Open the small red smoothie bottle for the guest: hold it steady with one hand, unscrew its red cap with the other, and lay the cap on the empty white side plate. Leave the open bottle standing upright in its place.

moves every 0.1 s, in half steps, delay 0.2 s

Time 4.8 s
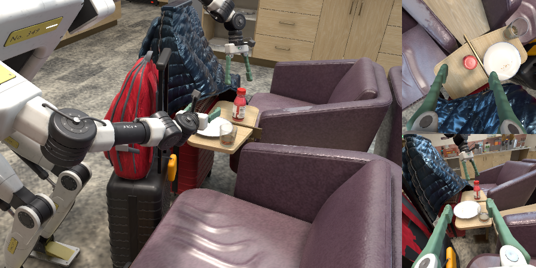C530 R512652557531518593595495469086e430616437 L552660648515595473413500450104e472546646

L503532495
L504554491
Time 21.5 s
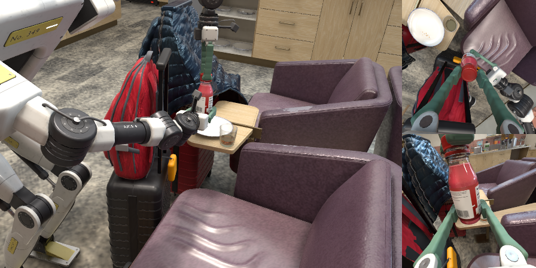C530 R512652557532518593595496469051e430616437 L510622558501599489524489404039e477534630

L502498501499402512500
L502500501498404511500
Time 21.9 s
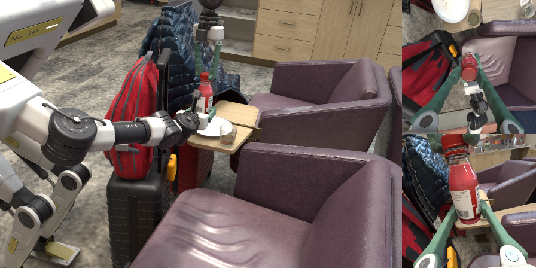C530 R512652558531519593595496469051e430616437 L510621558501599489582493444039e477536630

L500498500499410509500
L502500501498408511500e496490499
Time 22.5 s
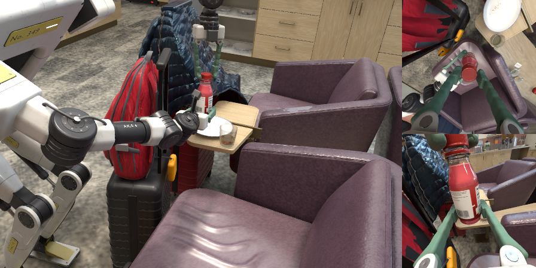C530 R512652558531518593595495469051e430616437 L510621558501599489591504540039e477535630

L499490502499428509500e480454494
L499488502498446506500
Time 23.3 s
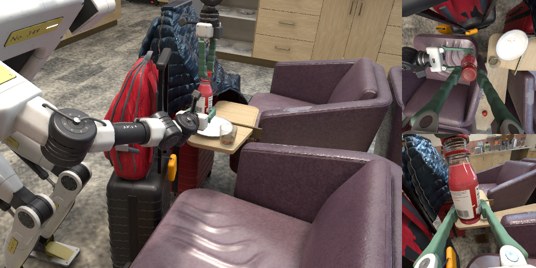C530 R512652557532518593595495469051e430616437 L510619558501599489545510589039e474528629

L499470504495518497500
L501466513497540493500
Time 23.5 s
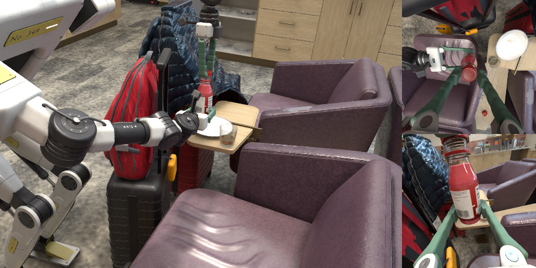C530 R512652558532518593595495469051e430616437 L510619558501599489546510588039e474528629

L503478524501562491500
L510500543507574493500e480474508
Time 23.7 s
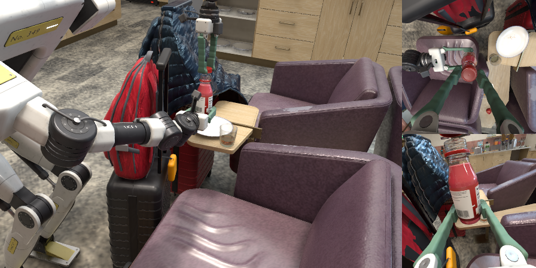C530 R512652557532518593595495469051e430616437 L510615559502599486554510584039e473527631

L515520560512578493500
L516540573511578495500
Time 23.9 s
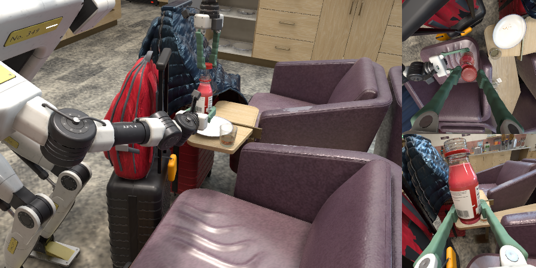C530 R512652557532518593595495469051e430616437 L511614562502599487573508567039e471525633

L517560579511578495500
L519572580509576497500
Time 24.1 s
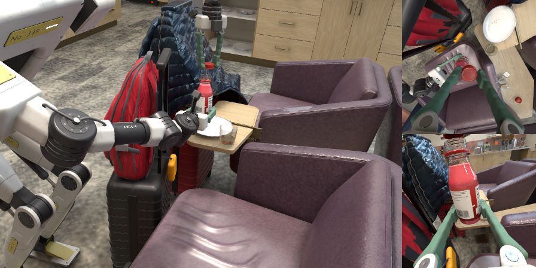C530 R512652557532518593595495469051e430616437 L513616569501600491590504544039e469523633

L518578577507574497500
L516584573505574496500e507544529
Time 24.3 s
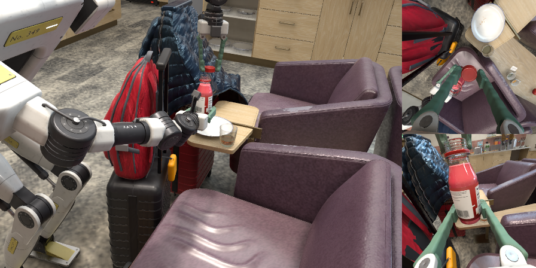C530 R512652558532518593595495469051e430616437 L514623577500600494599502517039e469525635

L517592576505578496500e510550528
L518598574504580498500
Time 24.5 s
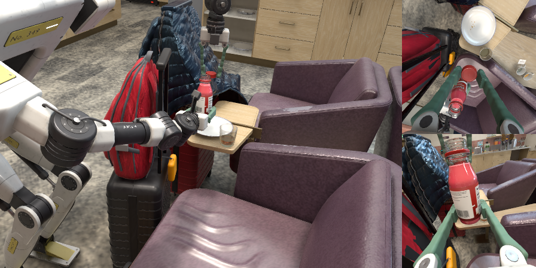C530 R512652557532518593595495469051e430616437 L516632585498600496599501490039e469527637

L517600569504582498500
L514602562502586497500
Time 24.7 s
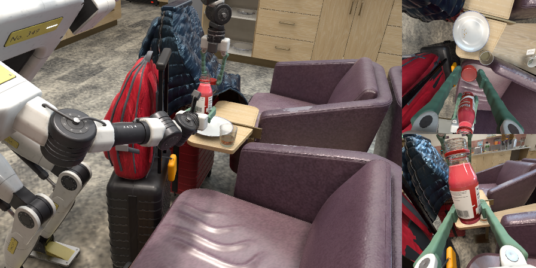C530 R512652558532518593595495469051e430616437 L518642593498600498592501462039e470533641

L513602559501588498500
L512600554499588497500
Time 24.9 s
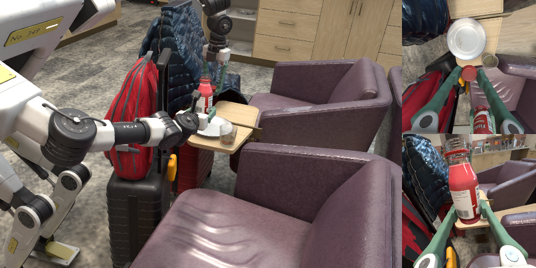C530 R512652557532518593595495469051e430616437 L520653601498600500577502436039e472537642

L512598547499590497500
L510594538499594497500
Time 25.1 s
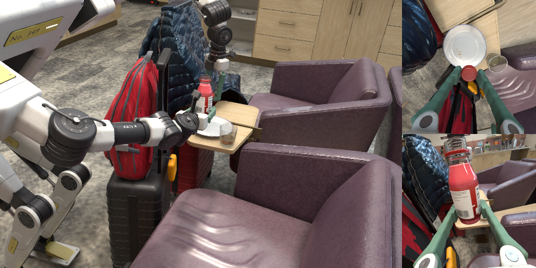C530 R512652558532518593595495469051e430616437 L521664607497600500552502415039e474541641

L509590530499596497500
L506580521498592496500
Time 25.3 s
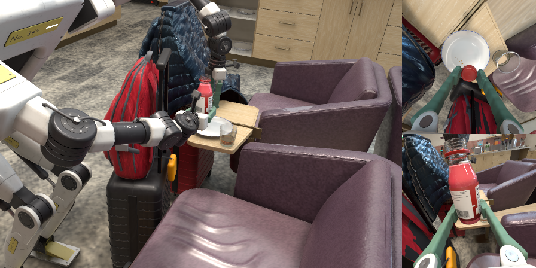C530 R512652558532518593595495469051e430616437 L522675612498600501521501402039e476545640

L504566512497584498500
L501558506498560499500
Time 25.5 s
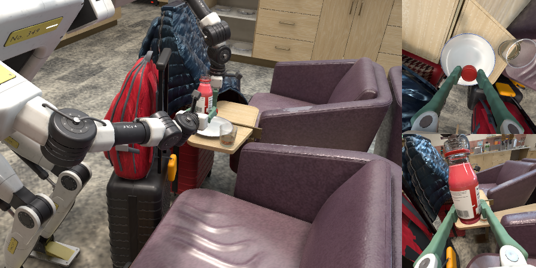C530 R512652558532518593595495469051e430616437 L523684615498600501486501401039e478549638

L500556500499532497500
L500550500499512497500
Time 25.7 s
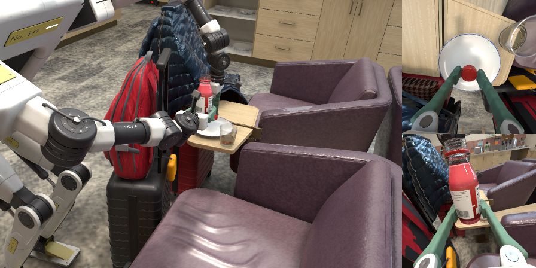C530 R512652558532518593595495469051e430616437 L524691616499600500459500409039e480552635

L500538500
L500524500
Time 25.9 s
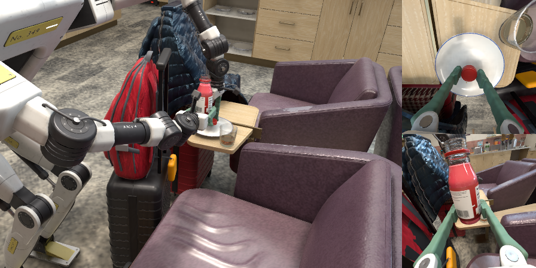C530 R512652557532518593595495469051e430616437 L523697616500600500451500413039e482556633

hold
hold
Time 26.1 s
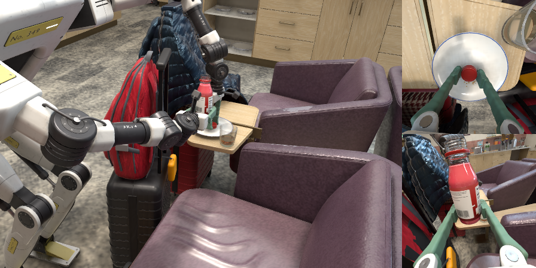C530 R512652558532518593595495469051e430616437 L523701616500600500451500413039e483559632

hold
hold
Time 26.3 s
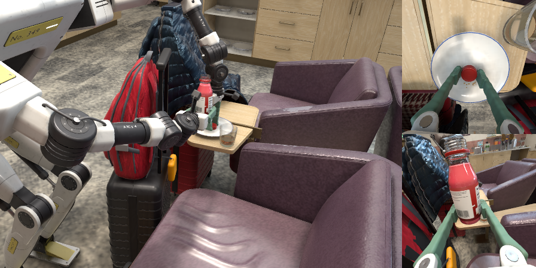C530 R512652557532518593595495469051e430616437 L524701616500600500451500413039e483560632

L500500500500500500540
L500500500500500500540
L498500499500500500540
L498500499500500500540
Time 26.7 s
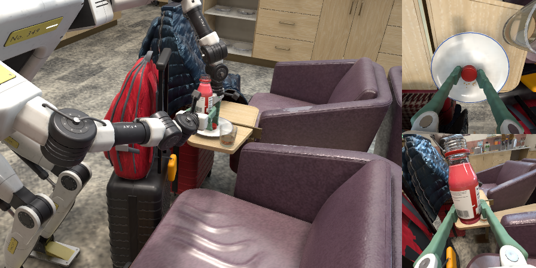C530 R512652557532518593595495469051e430616437 L524701616500600500451500413039e483560632

L500498500500500500536
L500500500
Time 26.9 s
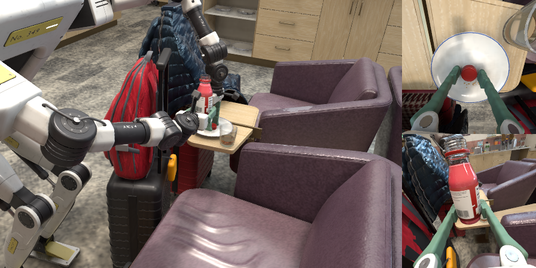C530 R512652558532518593595495469051e430616437 L523701616500600500451500413052e483560632

hold
hold
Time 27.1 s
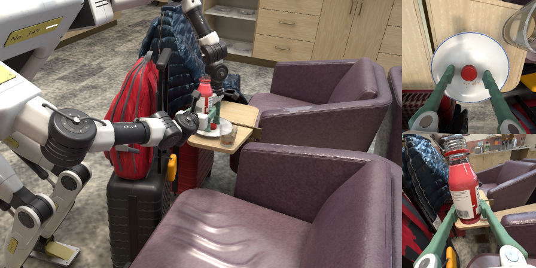C530 R512652557532518593595495469051e430616437 L523701616500600500451500413080e483560632

L500494500
L500476500e493484510
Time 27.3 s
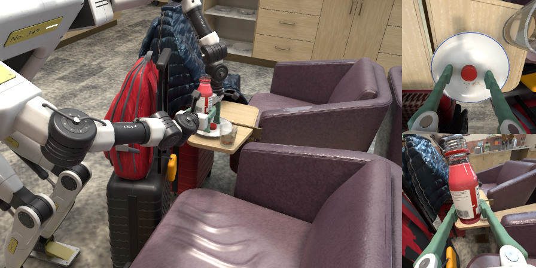C530 R512652558532518593595495469051e430616437 L523701616500600500451500413082e483560632

L499452497498504499500e488468521
L494430487495514497500
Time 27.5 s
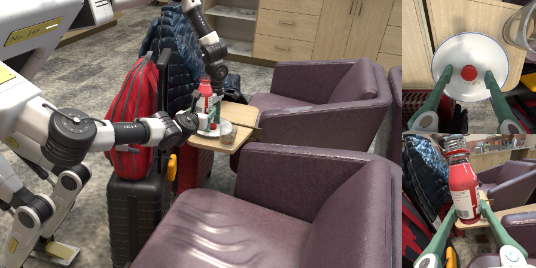C530 R512652558532518593595495469051e430616437 L523700616500600500451500413082e483560632

L490414476490526493500
L483404460487532491500
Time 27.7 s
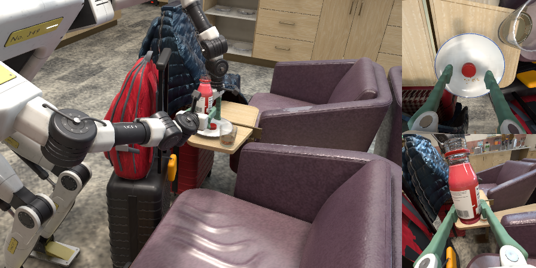C530 R512652558532518593595495469051e430616437 L523694615501600499449500414082e482556634

L476400446487534491500
L472402438487534494500
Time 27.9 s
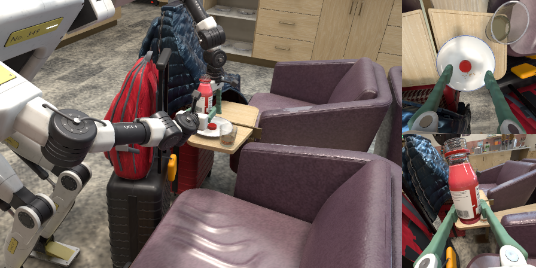C530 R512652557532518593595495469051e430616437 L522685612504600495440498420082e478549638

L472404433488536497500
L472406431486536496500
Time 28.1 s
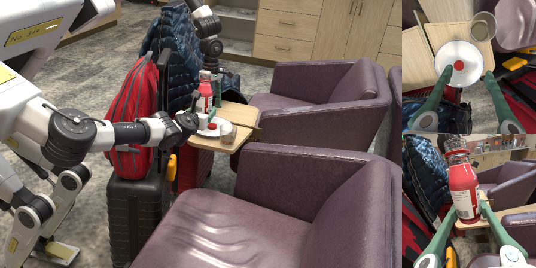C530 R512652558532518593595495469051e430616437 L519674606507599489430497429082e473542642

L471408428484538494500
L472412423483542496500
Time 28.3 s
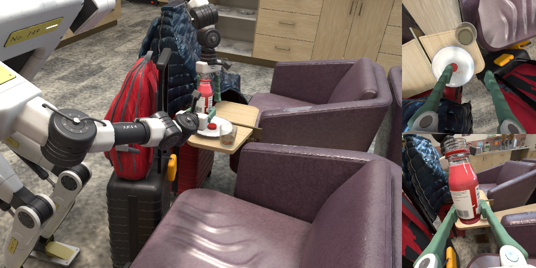C530 R512652558532518593595495469051e430616437 L516664599507598484421496439082e469535644

L474416417482546495500
L475424411478550490500
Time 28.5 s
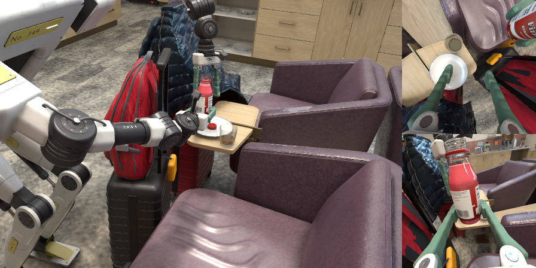C530 R512652558532518593595495469051e430616437 L513654591507597477413495451082e465530646

L480440407477546487500
L492470408483530489500
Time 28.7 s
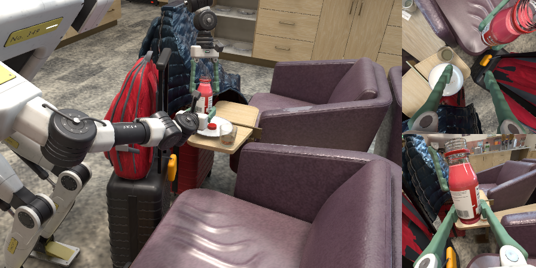C530 R512652557532518593595495469051e430616437 L511645582505595470406495467082e462526647

L503498413491516492500
L510512425
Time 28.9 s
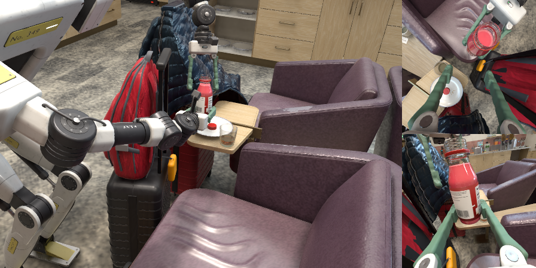C530 R512652558532518593595495469051e430616437 L509639572504592462402498483082e460524647

L510512439
L507510454
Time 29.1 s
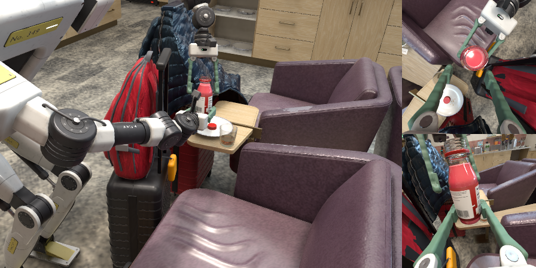C530 R512652558532518593595495469051e430616437 L509640563505591460401500487082e463524643

L503506466
L502504482
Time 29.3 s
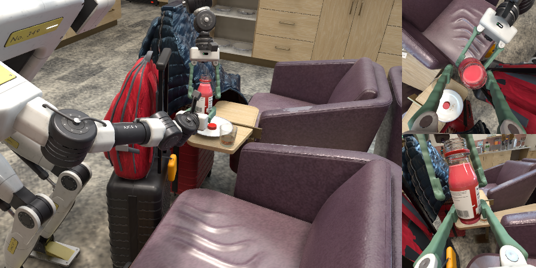C530 R512652558532518593595495469051e430616437 L510641557505591460401500487082e467524638

hold
hold
